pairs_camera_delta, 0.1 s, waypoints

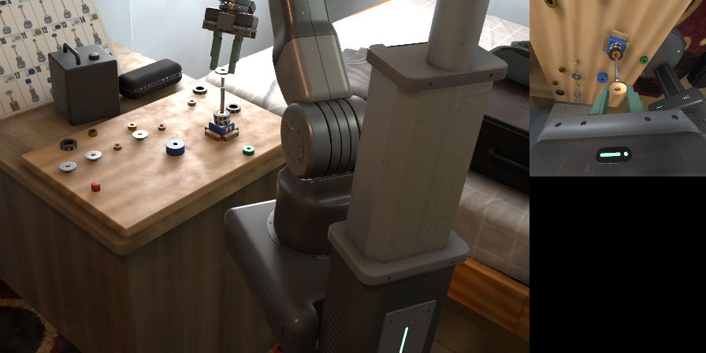R -93 -244 1438, -19 97 17, 95 23 -23, 31. Base. Camera 797, 6 -83 -55

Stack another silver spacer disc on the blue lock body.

position x=-2 y=+29 z=+20 rotation rx=-0.2 ry=+0.7 rz=+0.4 grip=-31 | base forward=+0 left=+0 turn_left=+0.0
